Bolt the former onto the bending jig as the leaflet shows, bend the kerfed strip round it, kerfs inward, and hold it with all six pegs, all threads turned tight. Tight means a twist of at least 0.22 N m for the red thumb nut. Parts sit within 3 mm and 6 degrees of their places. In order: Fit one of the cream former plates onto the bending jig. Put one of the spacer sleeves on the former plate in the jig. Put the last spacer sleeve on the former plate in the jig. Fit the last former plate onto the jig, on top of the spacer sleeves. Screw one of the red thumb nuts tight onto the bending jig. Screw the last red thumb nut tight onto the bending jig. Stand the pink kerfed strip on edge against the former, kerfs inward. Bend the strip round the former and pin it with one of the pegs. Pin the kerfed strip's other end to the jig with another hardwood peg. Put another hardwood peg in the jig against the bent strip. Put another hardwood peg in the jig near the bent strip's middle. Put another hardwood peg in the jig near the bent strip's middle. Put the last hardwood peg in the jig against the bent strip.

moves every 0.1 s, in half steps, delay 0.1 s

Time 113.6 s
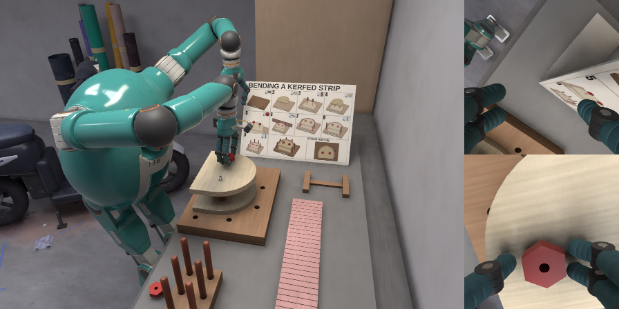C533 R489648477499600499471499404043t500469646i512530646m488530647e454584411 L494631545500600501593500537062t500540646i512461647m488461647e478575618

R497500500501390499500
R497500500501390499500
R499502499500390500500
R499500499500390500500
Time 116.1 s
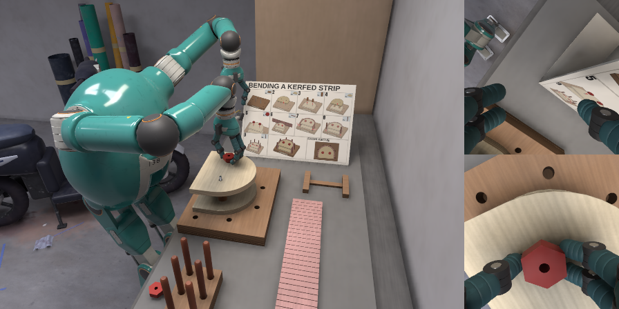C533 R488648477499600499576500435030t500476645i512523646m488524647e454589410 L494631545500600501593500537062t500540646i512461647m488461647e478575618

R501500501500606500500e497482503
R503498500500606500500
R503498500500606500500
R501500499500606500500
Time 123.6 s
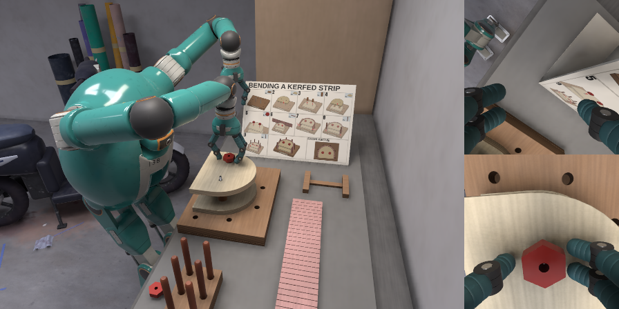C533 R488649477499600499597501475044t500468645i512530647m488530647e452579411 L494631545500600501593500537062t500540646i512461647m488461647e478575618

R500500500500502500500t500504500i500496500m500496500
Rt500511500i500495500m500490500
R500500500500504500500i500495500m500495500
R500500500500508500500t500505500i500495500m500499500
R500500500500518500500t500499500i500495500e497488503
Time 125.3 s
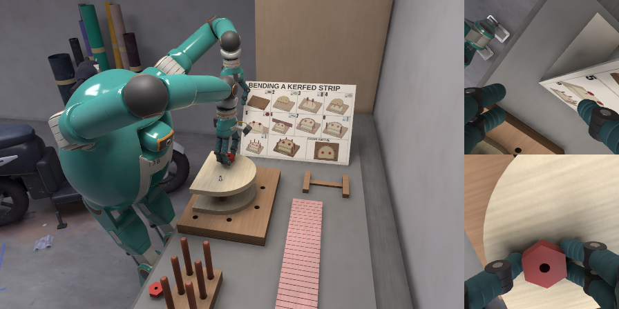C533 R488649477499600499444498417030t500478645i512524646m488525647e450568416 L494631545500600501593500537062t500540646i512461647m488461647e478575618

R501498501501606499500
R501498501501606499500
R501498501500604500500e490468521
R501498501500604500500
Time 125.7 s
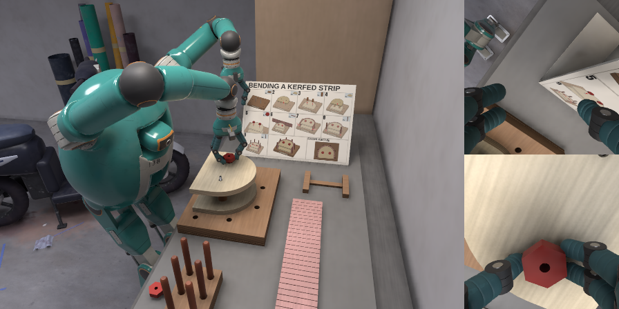C533 R488649476499600499402499483030t500478645i512524647m488525647e448562419 L494631545500600501593500537062t500540646i512461647m488461647e478575618

R500498503500606500500
R500498503503606500500
R503498503501606499500
R501496504500606500500
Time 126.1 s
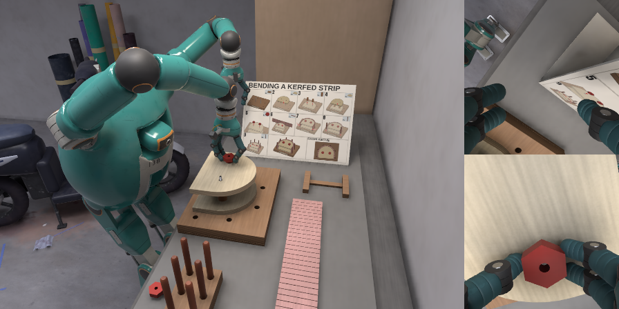C533 R488649476499600499419500558029t500478645i512524647m488525647e446556424 L494631545500600501593500537062t500540646i512461647m488461647e478575618

R501496504500606500500e488468536
R504496504501604499500
R504496504501604499500
R504496504503606500500i500490496m500487496
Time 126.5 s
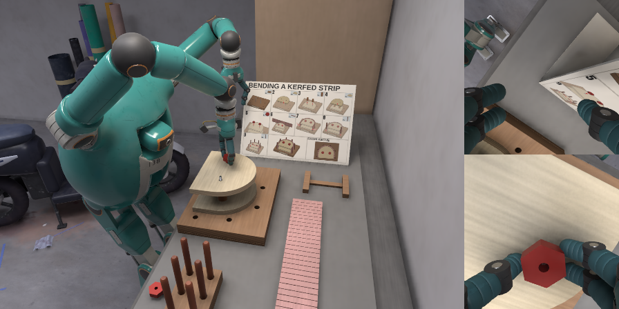C533 R488649475499600498485501599029t500477645i512523647m488525647e443550431 L494631545500600501593500537062t500540646i512461647m488461647e478575618

R504496504503606500500
R504496504501598499500
R503496506501590499500e477466580
R505496506501564499500e476468586
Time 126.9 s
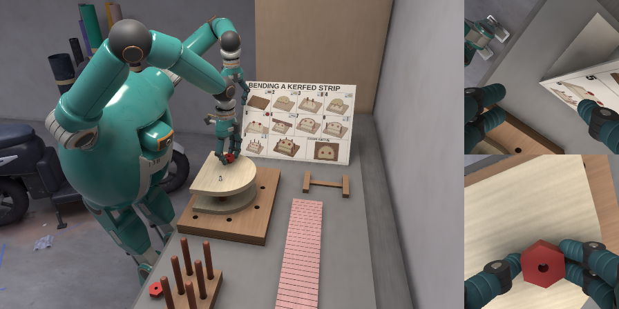C533 R487649476498600499559502580030t500477645i512523646m488524647e441544440 L494631545500600501593500537062t500540646i512461647m488461647e478575618

R507494504500530497500
hold
R506496503
R500500500500500500500t500519493i500490497m500487496
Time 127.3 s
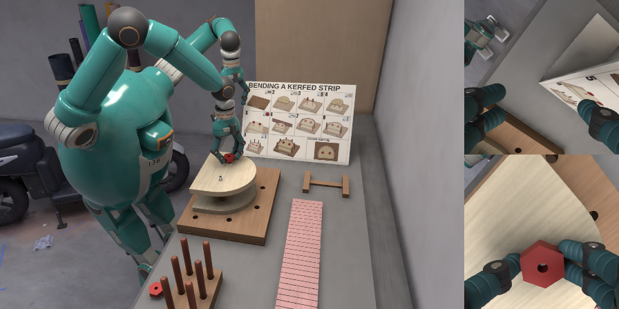C533 R487649476499600499581502559029t500476646i512522646m488524647e438540451 L494631545500600501593500537062t500540646i512461647m488461647e478575618

hold
hold
hold
hold
R504498502501496499500t500510497i500494499m500492498
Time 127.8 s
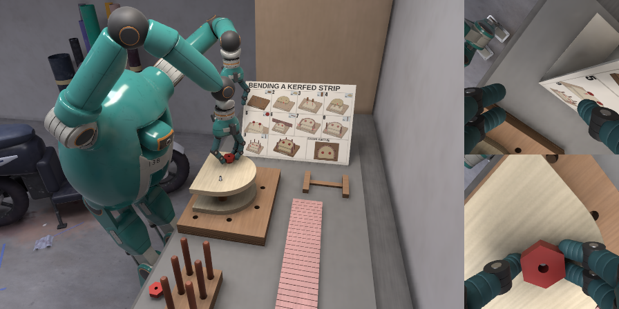C533 R487650476498600499581502559029t500477645i512522646m488524647e437540451 L494631545500600501593500537062t500540646i512461647m488461647e478575618

R506496503501492499500t500501500i500499500m500499500
R506496503501490499500t500499500i500501500m500501500
R506496503499484499500t500498500i500503500m500503500
R504498502499468499500t500498499i500505500m500505500
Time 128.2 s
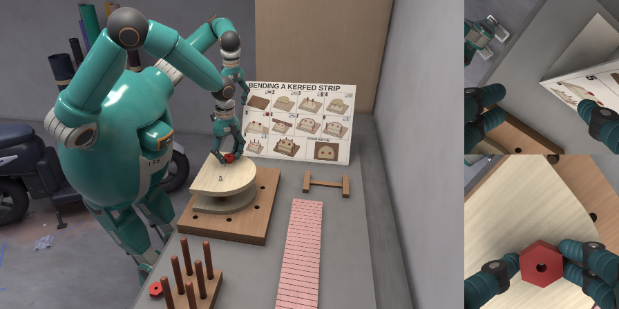C533 R487649476499600499578501562033t500474646i512523646m488524647e438540450 L494631545500600501593500537062t500540646i512461647m488461647e478575618

R503500500500450500500t500497499i500505500m500505500
R501500499500424500500t500497499i500504500
R500502497499400499500e517524442
R499502499499392501500e525540421
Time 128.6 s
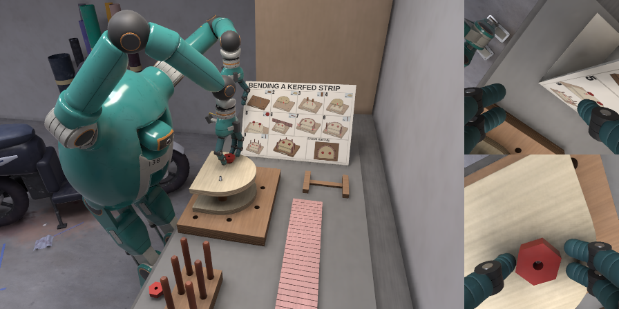C533 R488649476499600499549501587043t500469645i512528646m488529647e439542445 L494631545500600501593500537062t500540646i512461647m488461647e478575618

R500502497499392501500t500501500i500501500e525546421
R503500497499392499500
R500500500499390499500
R499502501499390499500
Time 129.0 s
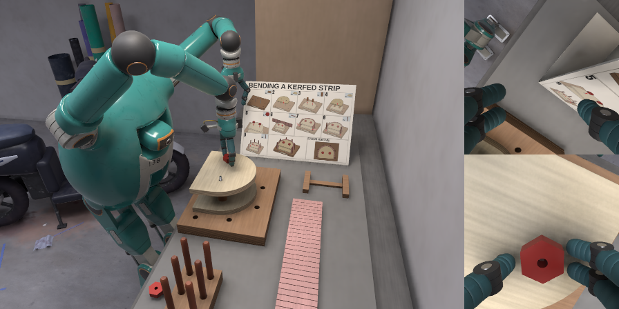C533 R488649476499600499469501595044t500469645i512529646m488530647e444550430 L494631545500600501593500537062t500540646i512461647m488461647e478575618

R501500501500390500500
R501500501499390501500
R500502500499392499500
R499502501499392499500e508526479
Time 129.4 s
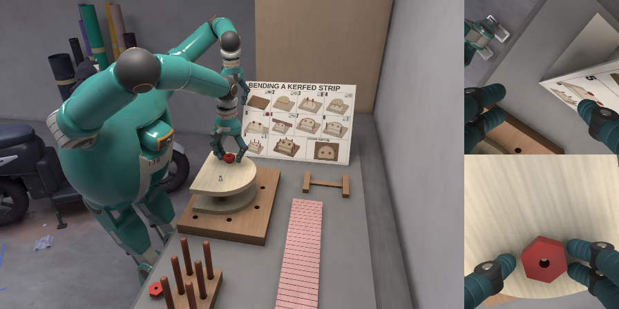C533 R489649476499600499408499540043t500469645i512529646m488530647e447558423 L494631545500600501593500537062t500540646i512461647m488461647e478575618

R499500501500390500500
R499500501500390500500
R500500500499390499500e508522485
R499502501499390499500
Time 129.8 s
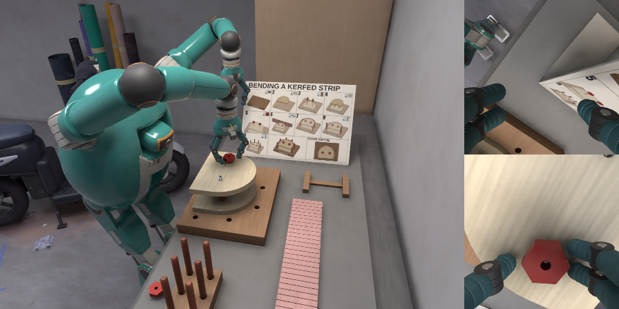C533 R489649477499600499409499459043t500469645i512529646m488530647e449564418 L494631545500600500593500537062t500540646i512461647m488461647e478575618

R497500503500390500500
R497502500500390500500e507524490
R499500499500390500500
R497500500500390500500
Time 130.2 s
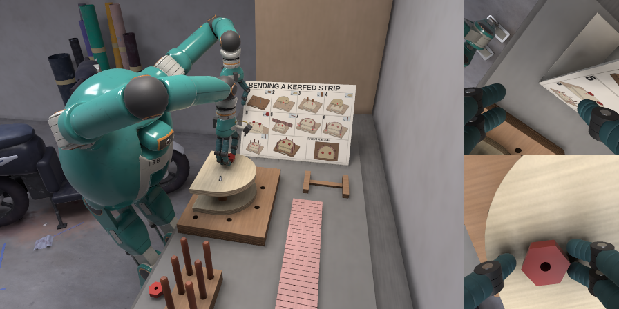C533 R488649477499600499469499405043t500469645i512529646m488530647e450570415 L494631545500600501593500537062t500540646i512461647m488461647e478575618

R497502500500392500500
R499500501500390500500e504518493
R499500499500390500500
R499500499500390500500
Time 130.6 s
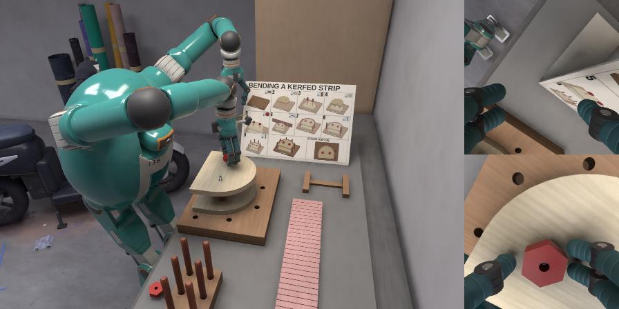C533 R488649477499600499550500413043t500469645i512529646m488530647e451575413 L494631545500600501593500537062t500540646i512461647m488461647e478575618

R499500499500398500500e502514493
R499502499500436500500
R500500500
hold
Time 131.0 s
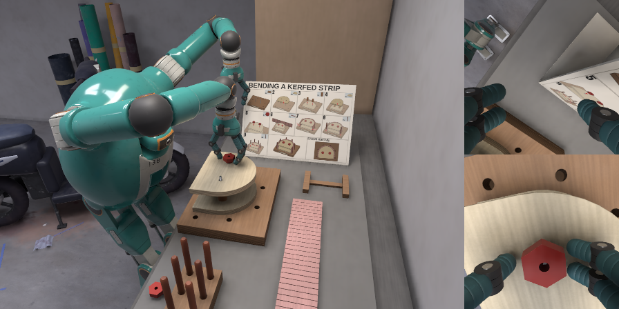C533 R488649477499600499593501464043t500469645i512529646m488530647e452578412 L494631545500600501593500537062t500540646i512461647m488461647e478575618

hold
Rt500504500i500497500m500495499
R500500500500502500500t500510500i500490500
R500500500500504500500t500507500m500495500
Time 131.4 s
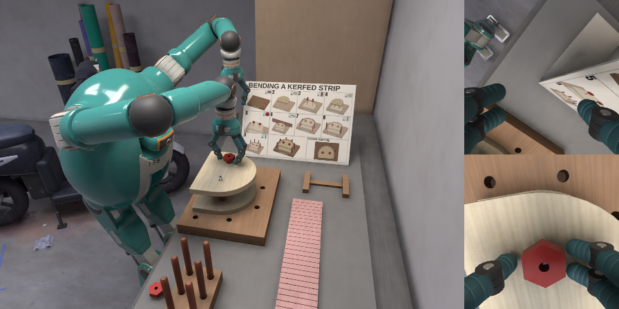C533 R488649477499600499594501465039t500471645i512528646m488528646e452578412 L494631545500600501593500537062t500540646i512461647m488461647e478575618

R500500500500506500500t500505500i500500501m500496500
R500500500500518500500t500499500i500502500m500496500
R501500501500536500500t500501500i500498500m500499500
R501500501500564500500t500510497i500491498m500494499
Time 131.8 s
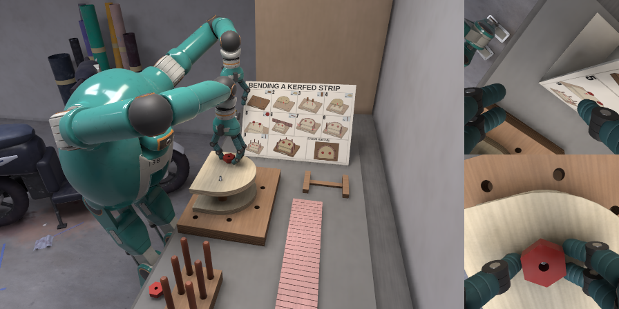C533 R488649477499600499589500455033t500475646i512526647m488524647e452578412 L494631545500600501593500537062t500540646i512461647m488461647e478575618

R500500503500592500500t500517494i500486496m500490497
R503500503500604500500t500515495i500489497m500491497
R503500503500606500500t500515495i500488497m500490497e497478511
R504500502500606500500t500516495i500487496m500489497
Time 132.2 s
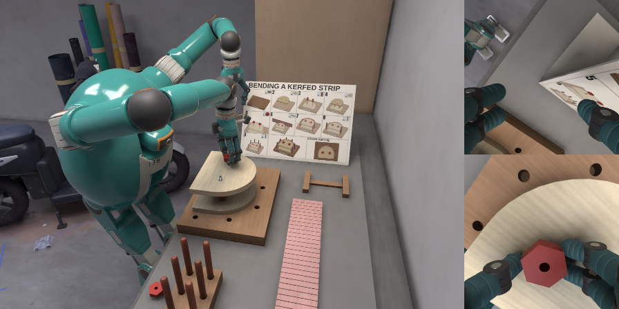C533 R488649477499600499541499409030t500477645i512524647m488524646e451575413 L494631545500600501593500537062t500540646i512461647m488461647e478575618

R504500502500606500500t500518493i500486495m500488496
R503500500500606500500t500519493i500484495m500486496e493474510
R503498500500606500500t500518493
R503498500500604500500m500487496
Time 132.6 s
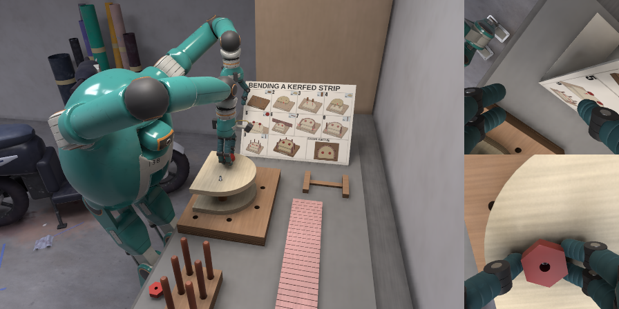C533 R488649477499600499463498407029t500477645i512524647m488524646e450570415 L494631545500600501593500537062t500540646i512461647m488461647e478575618

R503498500501604499500e494474511
R503498500501606499500
R503498500501606501500
R503498500501606501500e491470520
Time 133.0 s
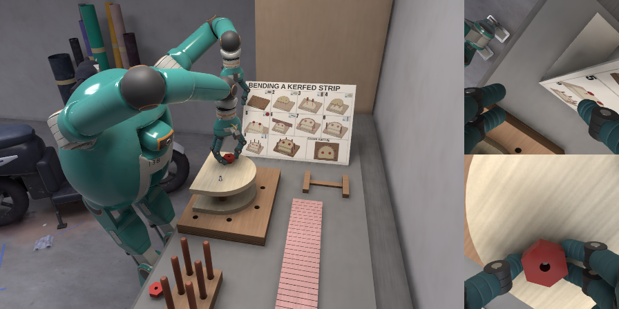C533 R488649477499600499408499462029t500477645i512524647m488524646e449565418 L494631545500600501593500537062t500540646i512461647m488461647e478575618

R500498500500606500500
R500498500500606500500
R501498501500606500500
R501498501500606500500
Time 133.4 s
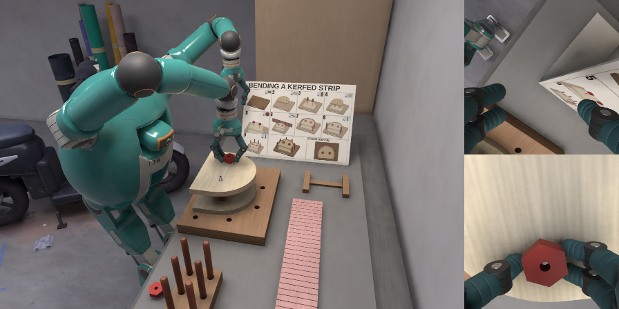C533 R488649476499600499408499540029t500477645i512524647m488524646e447559422 L494631545500600501593500537062t500540646i512461647m488461647e478574618

R500496503501606499500
R500496503501606499500e485466531
R501498504501604501500
R501496504501604501500
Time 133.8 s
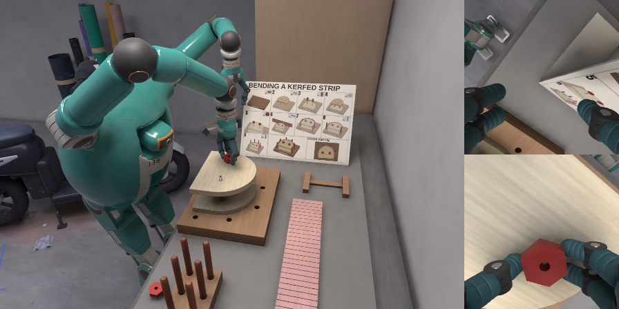C533 R488650475499600499465501594029t500477645i512524647m488523646e445552428 L494631545500600501593500537062t500540646i512461647m488461647e478575618

R501496504501606499500
R503496506501606499500
R503496506501604499500
R501496507503598500500e481468567
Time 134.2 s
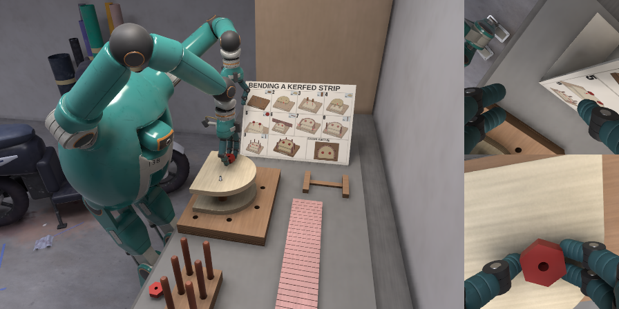C533 R487650475499600499543502590029t500476645i512523647m488522646e442546436 L494631545500600501593500537062t500540646i512461647m488461647e478575618

R501496507503590500500e472462607
R504496507501566499500e475472598
R505496506500530497500e487488551
R505496506i500487495
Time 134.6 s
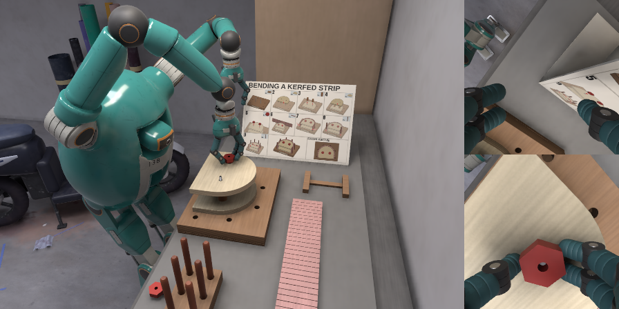C533 R487650476499600499585502552029t500476645i512523646m488522646e437540454 L494631545500600501593500537062t500540646i512461647m488461647e478575618

hold
R501500501500500500500
hold
hold
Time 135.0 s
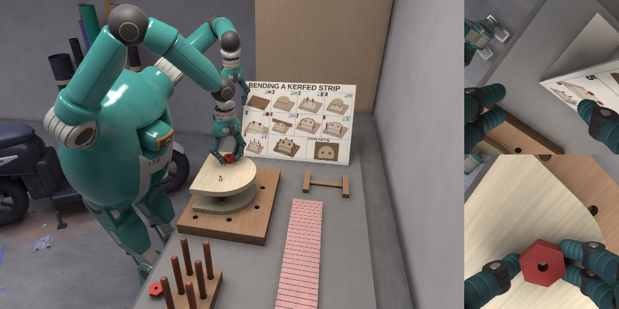C533 R487650475499600498586502551029t500476645i512523646m488522646e437539456 L494631545500600501593500537062t500540646i512461647m488461647e478574618

hold
hold
R500500500500500500500
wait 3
R503498503501496499500t500513496i500491498m500493498
R505494506501492499500t500503499i500498499m500498499
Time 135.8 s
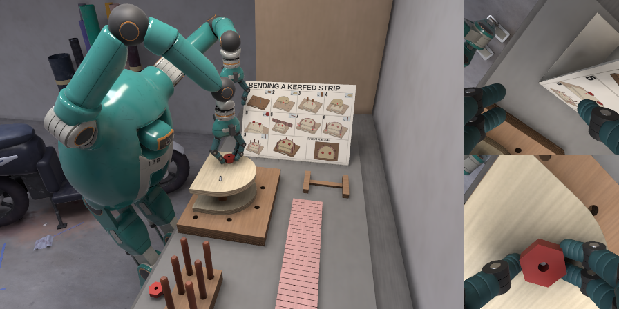C533 R487650475498600498586502551029t500476645i512523646m488522646e437539456 L494631545500600501593500537062t500540646i512461647m488461647e478574618

R505494506501490499500t500499500i500501500m500501500
R504496504501484499500t500498500i500503500m500503500
R503498503500468500500t500499499i500504500m500504500
R501500501499450499500t500498499i500505500m500506500
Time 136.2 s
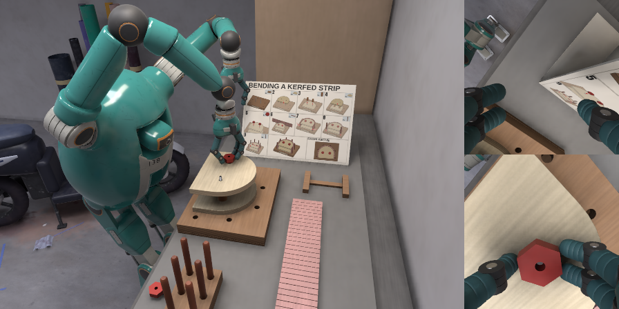C533 R488649476499600499582501558035t500472646i512524646m488523646e437539455 L494631545500600501593500537062t500540646i512461647m488461647e478574618

R501500499499426499500t500498499i500504500
R499502499499406501500t500498500e519522430
R499502499499398501500i500502500m500502500e527538406
R502502496500398500500e527546409
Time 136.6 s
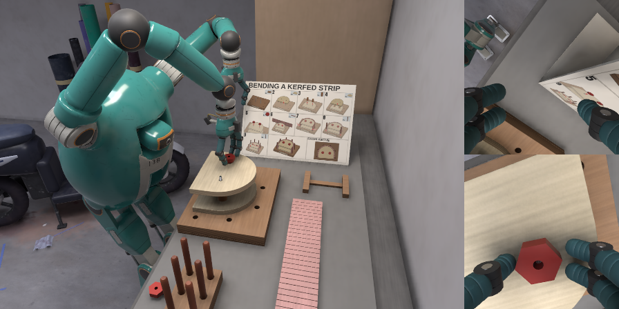C533 R488649476499600499540501591043t500469645i512529646m488529646e439542446 L494631545500600500593500537062t500540646i512461647m488461647e478575618

R503500497499400499500t500501500
R501500499499398499500
R499500501499398501500
R501500501500398500500
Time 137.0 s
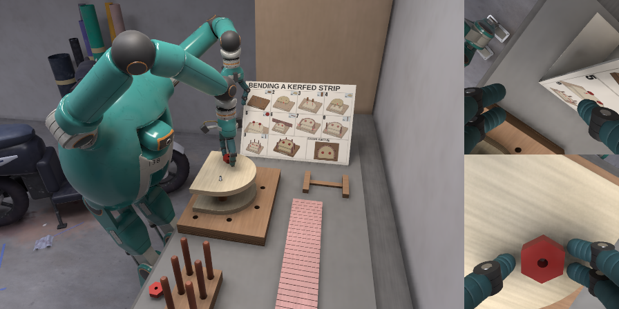C533 R488649476500600499464501593044t500469645i512530646m488530646e444550430 L494631545500600501593500537062t500540646i512461647m488461647e478575618

R501502501499398499500
R500502500499398499500
R499500501500396500500
R499500501500396500500
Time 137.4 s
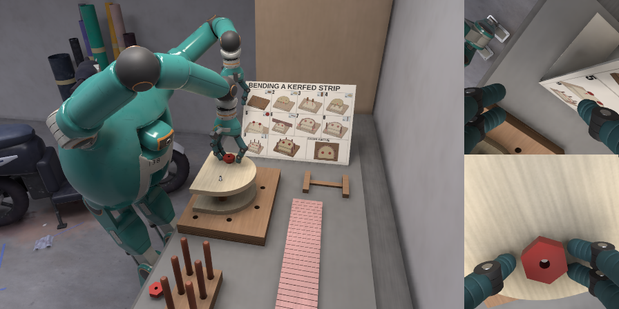C533 R489649476499600499409500541043t500469645i512530646m488530646e446557424 L494631545500600501593500537062t500540646i512461647m488461647e478575618

R499502501499398499500e508522485
R500502503499398499500
R500500503500398500500
R500500500500398500500
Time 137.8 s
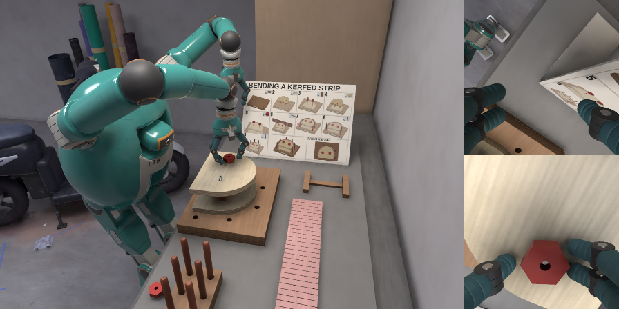C533 R489649477500600499406499465043t500469645i512530646m488530646e448563419 L494631545500600501593500537062t500540646i512461647m488461647e478575618

R499500499500396500500e505520487
R497500500500396500500
R497500503499398499500
R499502501499398499500
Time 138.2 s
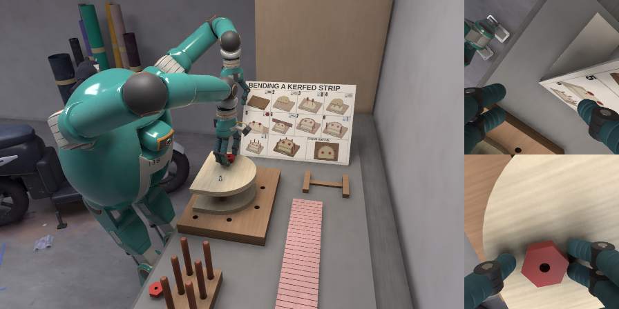C533 R488649477499600499459499409043t500469645i512530646m488530646e450568416 L494631545500600501593500537062t500540646i512461647m488461647e478575618

R497500500500396500500e505520490
R499500499500396500500
R499500499500398500500
R499502499500398500500e503518492
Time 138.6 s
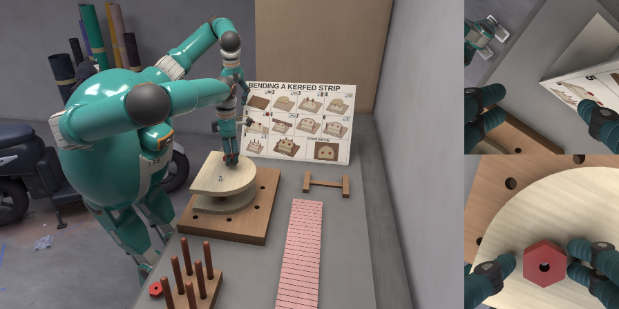C533 R488649477499600499535499406043t500469645i512530646m488530646e451573414 L494631545500600501593500537062t500540646i512461647m488461647e478575618

R499500499500396500500
R499500499500404500500
R500500500500440500500
hold
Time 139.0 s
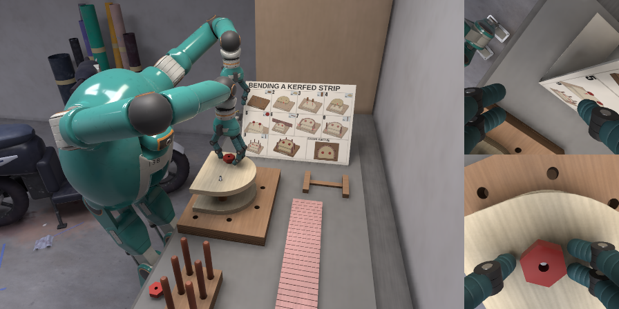C533 R488649477499600499590500456043t500469645i512530646m488530646e452578412 L494631545500600500593500537062t500540646i512461647m488461647e478575618

hold
hold
R499500501t500508500i500492500m500493500
R499500501500502500500t500502500i500498500m500499500
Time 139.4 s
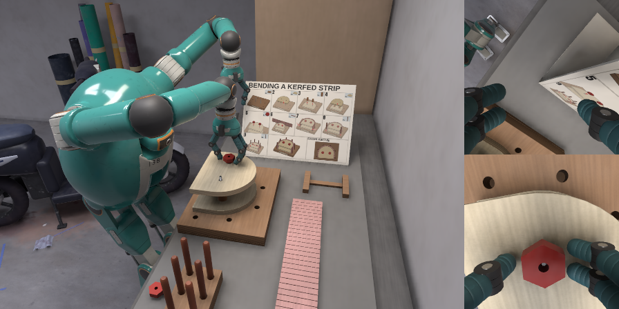C533 R488649477499600499594500465043t500469645i512530646m488529646e452578412 L494631545500600501593500537062t500540646i512461647m488461647e478575618

R499500501500504500500t500509498i500493499m500493499
R500500500500506500500t500504500i500496500m500496500
R500500500500518500500m500500501
R500500500500536500500t500505499i500495499m500496499
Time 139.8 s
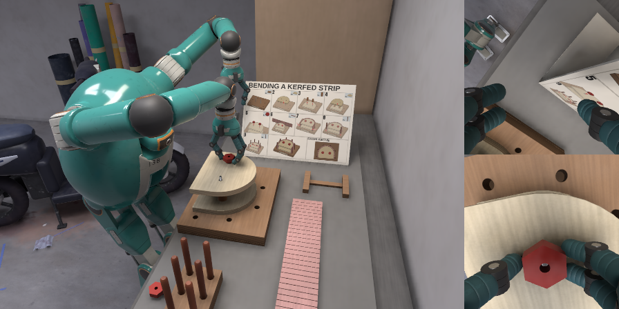C533 R488649477499600499592500461033t500475645i512525646m488526646e452578412 L494631545500600501593500537062t500540646i512461647m488461647e478575618

R500500500500564500500t500514495i500490497m500489497e496484504
R500500500500590500500t500514495i500490497m500488497
R500500500500600500500t500515494i500488496m500487496
R500500500501602501500t500517494i500487496m500485496e497478511
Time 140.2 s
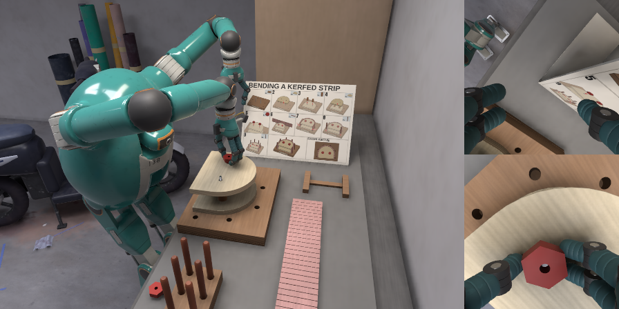C533 R488649477500600499559499419030t500477645i512523646m488525646e452576413 L494631545500600501593500537062t500540646i512461647m488461647e478574618

R500500500501604501500t500519492i500485495m500484495
R500498500500604500500
R500498500500604500500
R499498501501604501500e494474514
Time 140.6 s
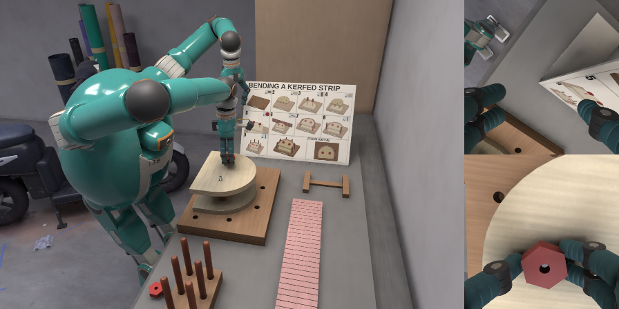C533 R488649477499600499485499401029t500477644i512523646m488524646e451571415 L494631545500600501593500537062t500540646i512461647m488461647e478575618

R499498501501604501500
R499498501500604500500
R499498501500602500500
R500498503501602499500
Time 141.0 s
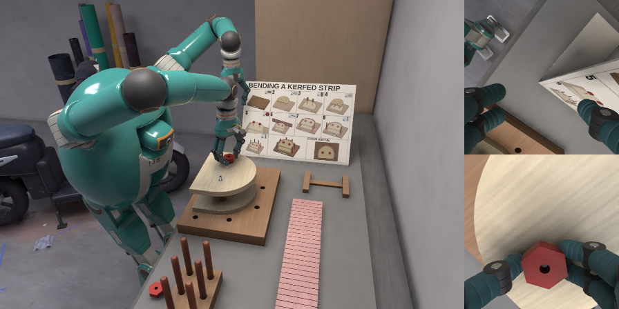C533 R489650476499600498419498441029t500478644i512523646m488525646e449566418 L494631545500600501593500537062t500540646i512461647m488461647e478574618

R500498503503604500500e488468517
R500498503503604500500
R500498503500604500500
R498498504500602500500
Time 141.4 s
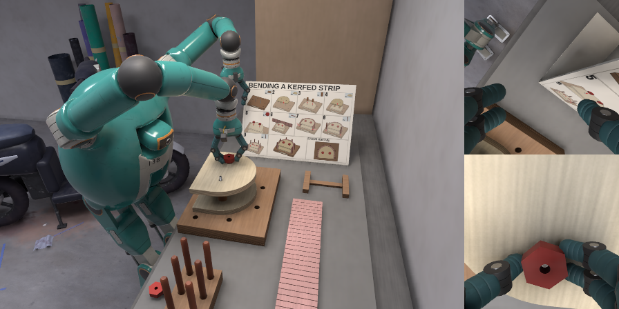C533 R488650476499600499401499516029t500478644i512523646m488525646e447560421 L494631545500600501593500537062t500540646i512461647m488461647e478574618

R500496506503602500500
R501496504503604500500
R501496504501604499500
R503496506500604500500e488466539
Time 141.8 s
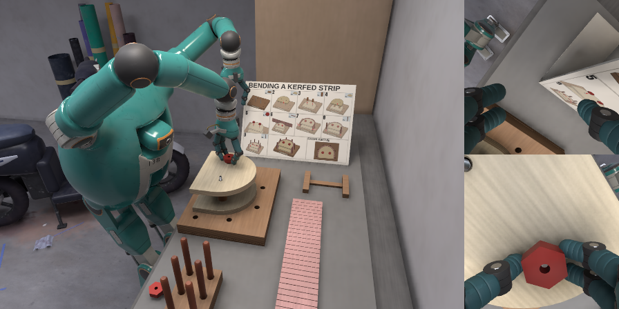C533 R488650475499600499441500581029t500477644i512523646m488524646e446555426 L494631545500600501593500537062t500540646i512461647m488461647e478574618

R503496506501602499500
R503496506501598499500
R503496506501582499500
R505496506501564499500
